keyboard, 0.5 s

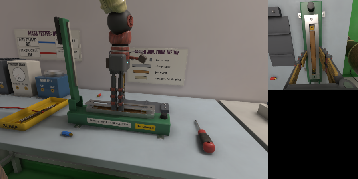R -48 203 509, -1 100 1, -19 1 -98, 45. Base. Camera 296, 1 29 96, 100 -3 0

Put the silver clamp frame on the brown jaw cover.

> f5 w1 x9
